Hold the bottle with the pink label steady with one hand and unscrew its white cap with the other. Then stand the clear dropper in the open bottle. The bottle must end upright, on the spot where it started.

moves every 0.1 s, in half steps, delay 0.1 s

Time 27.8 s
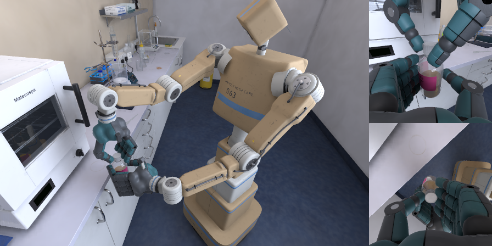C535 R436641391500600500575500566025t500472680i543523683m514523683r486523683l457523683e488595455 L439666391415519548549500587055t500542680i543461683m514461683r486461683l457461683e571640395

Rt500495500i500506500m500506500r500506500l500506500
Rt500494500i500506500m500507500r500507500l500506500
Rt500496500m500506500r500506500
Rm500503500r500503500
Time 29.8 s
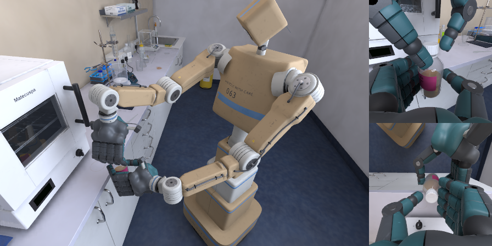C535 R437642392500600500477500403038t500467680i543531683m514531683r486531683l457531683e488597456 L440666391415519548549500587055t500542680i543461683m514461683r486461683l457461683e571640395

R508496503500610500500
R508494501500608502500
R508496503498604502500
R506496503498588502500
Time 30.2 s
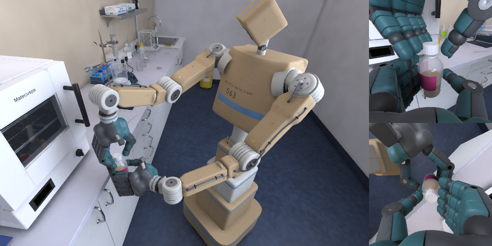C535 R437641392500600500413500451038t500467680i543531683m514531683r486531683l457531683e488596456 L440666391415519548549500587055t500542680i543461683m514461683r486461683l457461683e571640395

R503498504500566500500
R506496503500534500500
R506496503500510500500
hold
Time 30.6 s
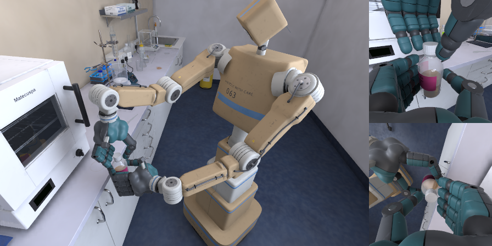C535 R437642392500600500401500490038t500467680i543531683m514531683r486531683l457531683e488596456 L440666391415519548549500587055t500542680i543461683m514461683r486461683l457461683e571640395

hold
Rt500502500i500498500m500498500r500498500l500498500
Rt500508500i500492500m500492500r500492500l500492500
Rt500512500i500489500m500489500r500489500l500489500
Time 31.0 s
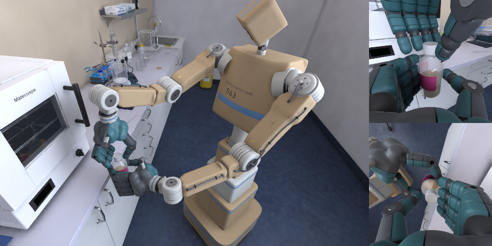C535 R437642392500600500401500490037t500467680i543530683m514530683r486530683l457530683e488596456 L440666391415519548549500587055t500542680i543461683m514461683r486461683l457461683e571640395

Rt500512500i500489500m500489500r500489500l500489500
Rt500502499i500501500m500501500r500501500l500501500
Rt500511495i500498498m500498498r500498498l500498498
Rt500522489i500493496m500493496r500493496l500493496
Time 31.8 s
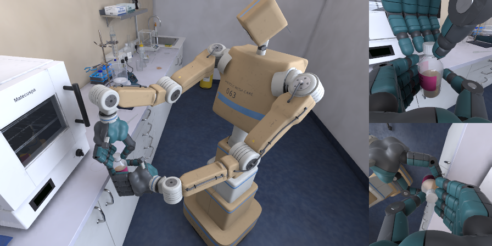C535 R437642392500600500401500486021t500476679i543523683m514523683r486523683l457523683e488596456 L439666391415519549549500587055t500542680i543461683m514461683r486461683l457461683e571640395

R505494505500420500500r500487496
R505494507500400498500
R505494507500392498500
R505494507500390498500
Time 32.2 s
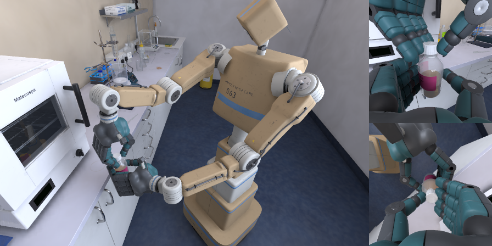C535 R437642392499600499428499430021t500476679i543523683m514523683r486523683l457523683e488597456 L440666391415519548549499587055t500542680i543461683m514461683r486461683l457461683e571640395

R503494504502392498500
R503494504502392498500
R503494504502390498500
R503494504502390500500
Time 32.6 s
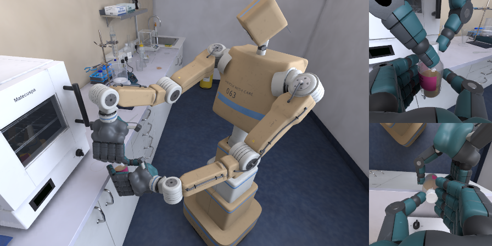C535 R437642392500600499503499400021t500476679i543523683m514523683r486523683l457523683e487597457 L440666391415519549549499587055t500542680i543461683m514461683r486461683l457461683e571640395

R503494504502392500500
R505496505502392500500
R503494504502390500500
R504494502504390500500
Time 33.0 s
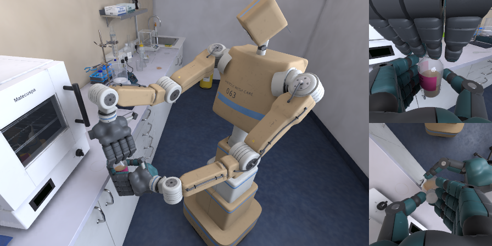C535 R436641392500600498575499434021t500476679i543523683m514523683r486523683l457523683e487597457 L440666391415519549549499587055t500542680i543461683m514461683r486461683l457461683e571640395

R506494501502392500500
R508494503500392500500
R508494503500392500500
R508494503500394500500
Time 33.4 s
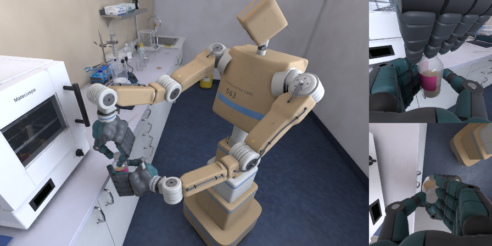C535 R436641392501600500599500511021t500476679i543523683m514523683r486523683l457523683e487595456 L440666391415519548549500587055t500542680i543461683m514461683r486461683l457461683e571640395

R508492503500410500500
R506492503500434500500t500524490i500489497l500489497
R506494503500464502500
hold
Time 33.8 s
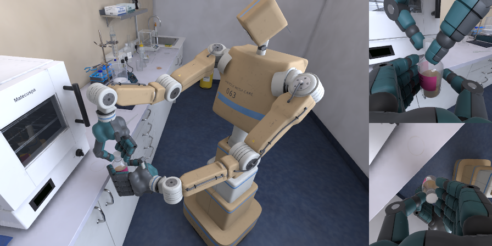C535 R436640391500600500576500565021t500476679i543523683m514523683r486523683l457523683e487593455 L440666391415519548549500587055t500542680i543461683m514461683r486461683l457461683e571640395

R507498505500500500500
hold
hold
R505492505
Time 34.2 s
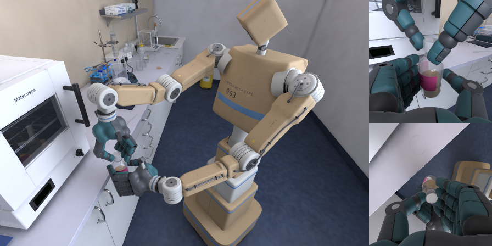C535 R436640391500600500575500566021t500476679i543523683m514523683r486523683l457523683e488594455 L440666391415519548549500587055t500542680i543461683m514461683r486461683l457461683e571640395

R505486505
R503476508
R499472512
R484472514498506504500
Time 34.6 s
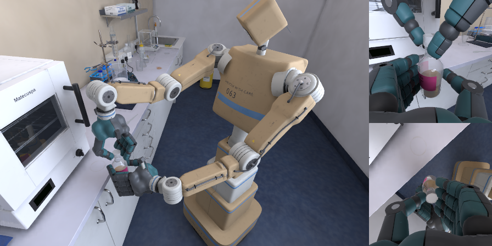C535 R436637392500600500575500566021t500476679i543523683m514523683r486523683l457523683e487593455 L440666391415519548549500587055t500542680i543461683m514461683r486461683l457461683e571640395

R470476516495512507500
R453484520490520515500
R442496525487528521500
R445516537487530527500
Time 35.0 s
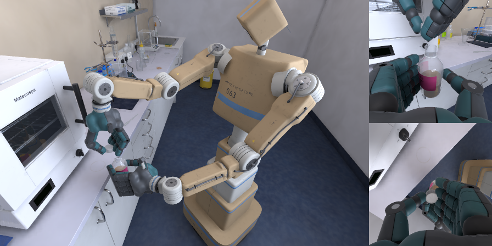C535 R427634395492600495582510557021t500476679i543523683m514523683r486523683l457523683e484593458 L440666391415519548549500587055t500542680i543461683m514461683r486461683l457461683e571640395

R457530551486526529500
R478550564489520525500
R493564572494516517500
R509574574497512510500
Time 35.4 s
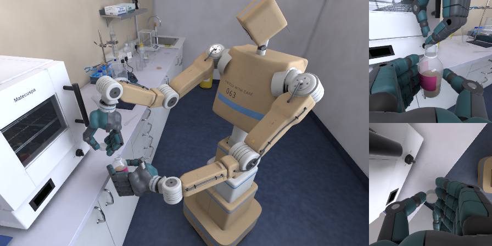C535 R418642406472596489587530539021t500476679i543523683m514523683r486523683l457523683e484612469 L440666391415519549549500587055t500542680i543461683m514461683r486461683l457461683e571640395

R517576571498508504500
R515572574498510498500
R506562579499512492500
R493548586498514488500t500523491m500486495
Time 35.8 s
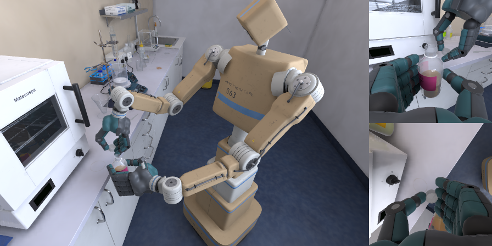C535 R420659423470595489589532532021t500476679i543523683m514523683r486523683l457523683e490631483 L440666391415519549549500587055t500542680i543461683m514461683r486461683l457461683e571640395

R480536594498516486500
R470522599500518484500
R464514598500518482500
R464506596502520480500
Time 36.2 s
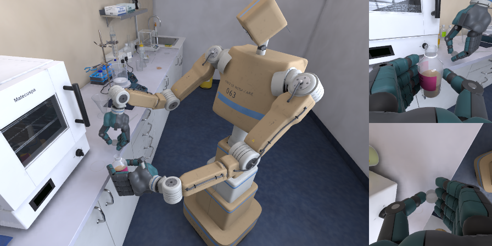C535 R415666443480598491596522520021t500476679i543523683m514523683r486523683l457523683e485634500 L439666391415519549549500587055t500542680i543461683m514461683r486461683l457461683e571640395

R469502591504520480500
R477502574506516485500
R487510557506510487500
R496516534505506493500
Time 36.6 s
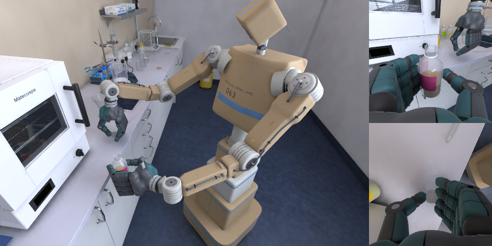C535 R408669461492600496599508508021t500476679i543523683m514523683r486523683l457523683e478627511 L439666391415519548549500587055t500542680i543461683m514461683r486461683l457461683e571640395

R502520514
R504516502502502500500
R504510500
hold
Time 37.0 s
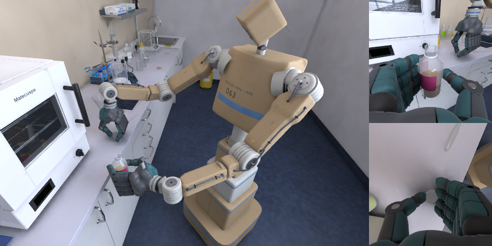C535 R407673464495600498600505505021t500476679i543523683m514523683r486523683l457523683e477627512 L440666391415519548549500587055t500542680i543461683m514461683r486461683l457461683e571640395

Rr500486495
hold
hold
hold
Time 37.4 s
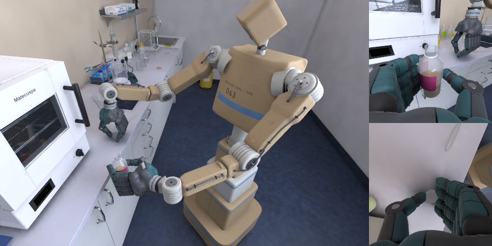C535 R407674464495600498600505505021t500476679i543523683m514523683r486523683l457523683e477627512 L439666391415519549549500587055t500542680i543461683m514461683r486461683l457461683e571640395

hold
R504494499
hold
hold
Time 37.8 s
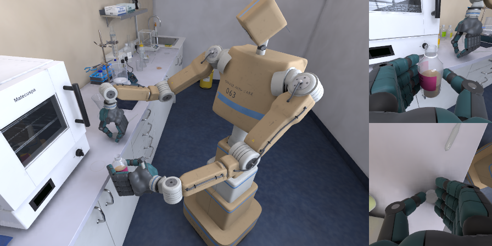C535 R407673464495600498600505505021t500476679i543523683m514523683r486523683l457523683e477627512 L439666391415519549549500587055t500542680i543461683m514461683r486461683l457461683e571640395

hold
R502498500
R504500500
R504502500
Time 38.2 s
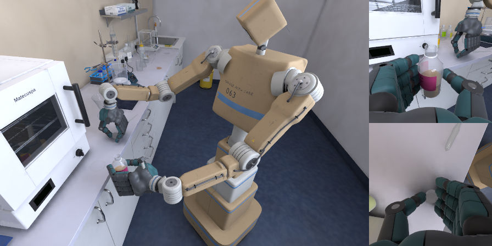C535 R407674464495600498600505505021t500476679i543523683m514523683r486523683l457523683e477627512 L440666391415519548549500587055t500542680i543461683m514461683r486461683l457461683e571640395

R504504500
R504496500
L504496500
hold
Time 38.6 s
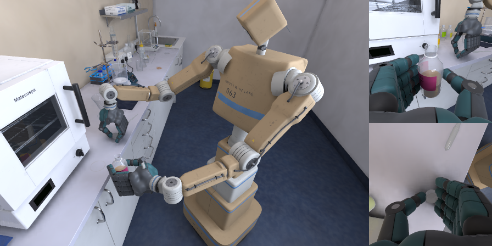C535 R407674464495600498600505505021t500476679i543523683m514523683r486523683l457523683e478627512 L440666391415519548549500587055t500542680i543461683m514461683r486461683l457461683e571640395

hold
Rt500522491
hold
hold
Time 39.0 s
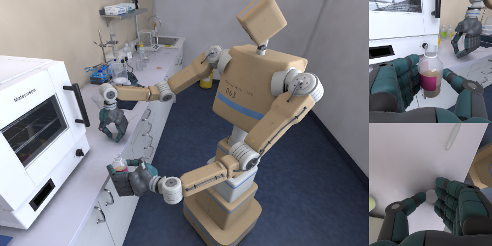C535 R407674464495600498600505505021t500476679i543523683m514523683r486523683l457523683e478627512 L440666391415519549549500587055t500542680i543461683m514461683r486461683l457461683e571640395

hold
R504494500
hold
hold
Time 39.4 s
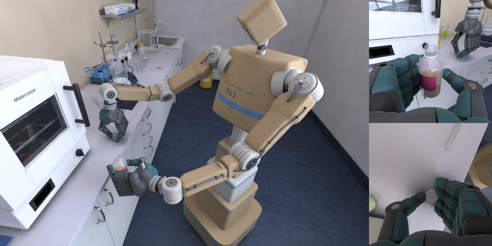C535 R407674464495600498600505505021t500476679i543523683m514523683r486523683l457523683e478627512 L440666391415519549549500587055t500542680i543461683m514461683r486461683l457461683e571640395

hold
Rt500512496i500494498m500492497r500492497l500494498
Rt500501500i500499500m500499500r500499500l500499500
Rt500499500i500501500m500501500r500501500l500501500
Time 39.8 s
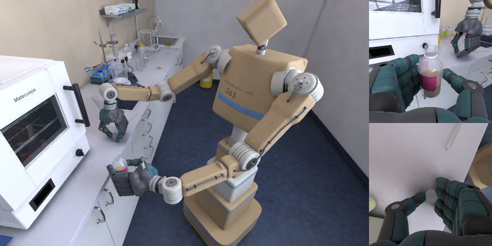C535 R407674464495600498600505505022t500475679i543523683m514523683r486523683l457523683e478627512 L440666391415519549549500587055t500542680i543461683m514461683r486461683l457461683e571640395

Rt500499500i500502500m500502500r500502500l500502500
Rt500499500i500502500m500502500r500502500l500502500
Rt500498500i500503500m500503500r500503500l500503500
Rt500493500i500507500m500508500r500508500l500507500
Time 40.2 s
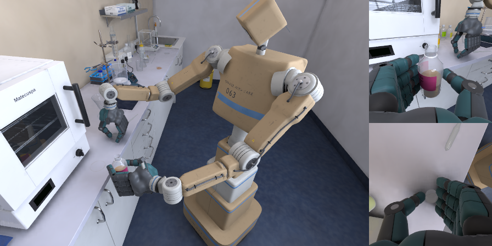C535 R407674464495600498600505505027t500473679i543525683m514525683r486525683l457525683e478627512 L440666391415519549549500587055t500542680i543461683m514461683r486461683l457461683e571640395

Rt500491500m500508500r500508500
Rt500493501i500505500m500505500r500505500
Rl500502500
hold
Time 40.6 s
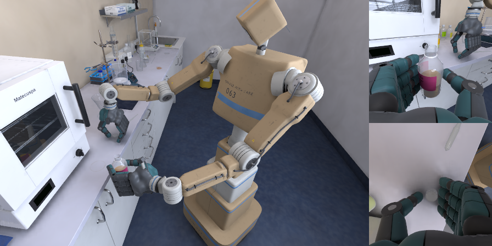C535 R407674464495600498600505505040t500466680i543532683m514532683r486532683l457532683e478627512 L440666391415519548549500587055t500542680i543461683m514461683r486461683l457461683e571640395

R504494500
R504490500
R504484500
R505478495498498502500
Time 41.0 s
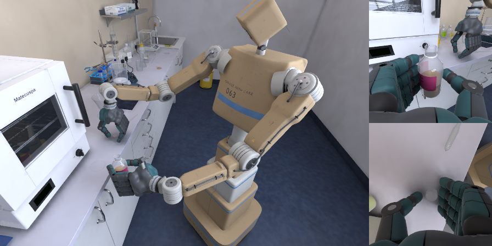C535 R407673464495600498600505505042t500465680i543533683m514533683r486533683l457533683e477627512 L439666391415519549549500587055t500542680i543461683m514461683r486461683l457461683e571640395

R508470485496494503500
R514466467493490507500
R525468447489482511500
R537474426486476512500
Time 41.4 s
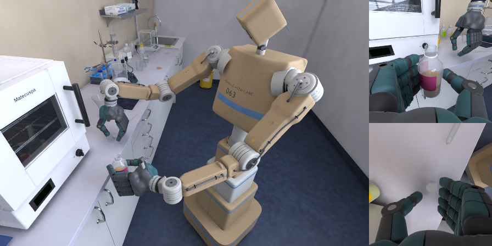C535 R409667459491599493599510511042t500465680i543533683m514533683r486533683l457533683e477627512 L439666391415519549549500587055t500542680i543461683m514461683r486461683l457461683e571640395

R547478413486472512500
R552476406488470513500
R552472406490470513500
R546462409490470513500
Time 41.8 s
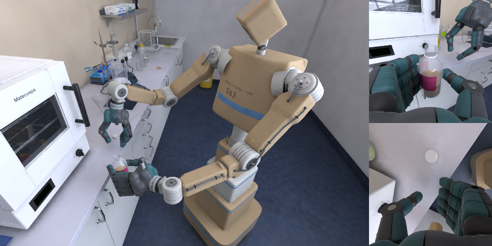C535 R419663440484597482593521530042t500465680i543533683m514533683r486533683l457533683e483632506 L440666391415519549549500587055t500542680i543461683m514461683r486461683l457461683e571640395

R535452412491472511500
R523440414493476509500
R510428421497480506500
R507420424504486502500
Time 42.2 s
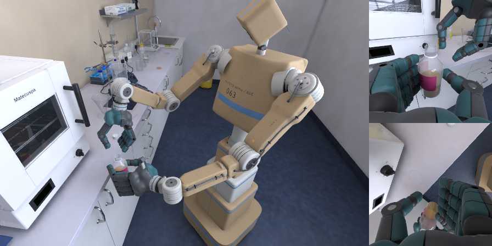C535 R425652420481594473583530547042t500465680i543533683m514533683r486533683l457533683e486632494 L440666391415519549549500587055t500542680i543461683m514461683r486461683l457461683e571640395

R513418427513490496500
R523426428521494491500
R535442428526498485500
R545466433526502483500
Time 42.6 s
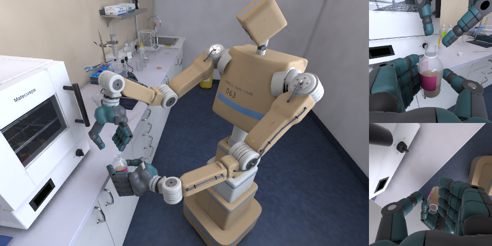C535 R427637404488598483581520555042t500465680i543533683m514533683r486533683l457533683e483615474 L439666391415519548549500587055t500542680i543461683m514461683r486461683l457461683e571640395

R547488443522502485500
R541506459515500490500
R529520477509500495500
R519526490502500496500
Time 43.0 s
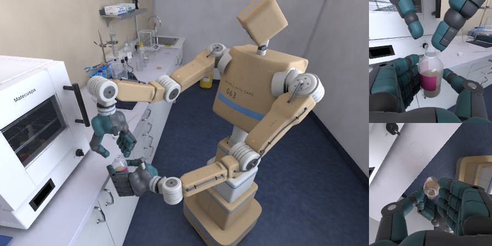C535 R436636393498600499583502556042t500465680i543533683m514533683r486533683l457533683e486595457 L440666391415519548549500587055t500542680i543461683m514461683r486461683l457461683e571640395

R510528499
R506524503
R506514503
R506504503
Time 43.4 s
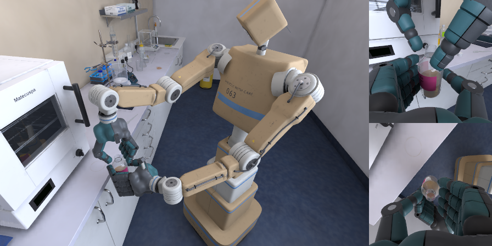C535 R437642391500600500583501556042t500465680i543533683m514533683r486533683l457533683e488596456 L440666391415519548549500587055t500542680i543461683m514461683r486461683l457461683e571640395

R505500505
hold
hold
Rt500502500i500498500m500498500r500498500l500498500
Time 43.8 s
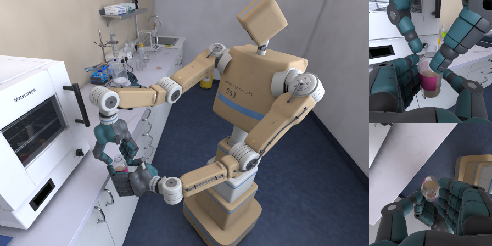C535 R437643391499600499583501556042t500465680i543533683m514533683r486533683l457533683e488597456 L440666391415519548549500587055t500542680i543461683m514461683r486461683l457461683e571640395

R504498502t500508500i500493500m500493500r500493500l500493500
Rt500512500i500488500m500488500r500488500l500488500
Rt500512500i500488500m500488500r500488500l500488500
R506496503t500504500i500497500m500497500r500497500l500497500
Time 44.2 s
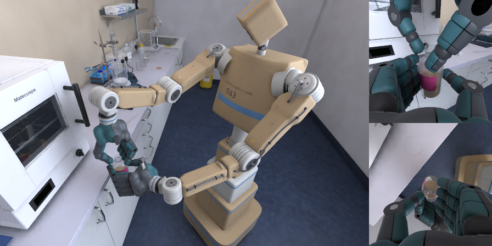C535 R437643391499600499583501556026t500472680i543524683m514524683r486524683l457524683e488596456 L440666391415519548549500587055t500542680i543461683m514461683r486461683l457461683e571640395

Rt500508497i500498499m500498499r500498499l500498499
Rt500516494i500494498m500494498r500494498l500494498
Rt500518493i500493498m500493498r500493498l500493498
Rt500511496i500495499m500495499r500495499l500495499
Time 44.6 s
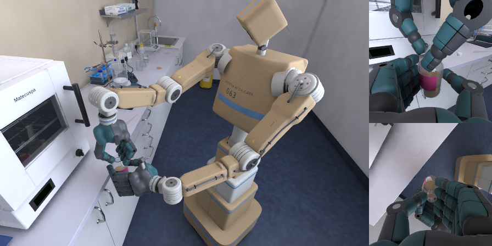C535 R436643391499600499583501556016t500479679i543520683m514520683r486520683l457520683e488596456 L440666391415519549549500587055t500542680i543461683m514461683r486461683l457461683e571640395

Rt500513495i500495498m500494498r500494498l500495498
Rt500516494i500493498m500493498r500493498l500493498
Rt500516493m500492497
Rt500518492i500492497m500491497r500491497l500492497
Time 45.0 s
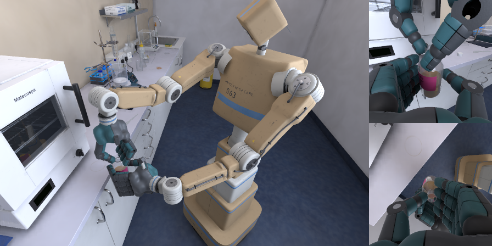C535 R436643391500600499583501556015t500479679i543520683m514520683r486520683l457520683e488596455 L440666391415519548549500587055t500542679i543461683m514461683r486461683l457461683e571640395

hold
Rt500519492i500491497m500491497l500491497
Rt500520492m500490497r500490497
R505496505t500523489i500489496m500489496r500489496l500490496
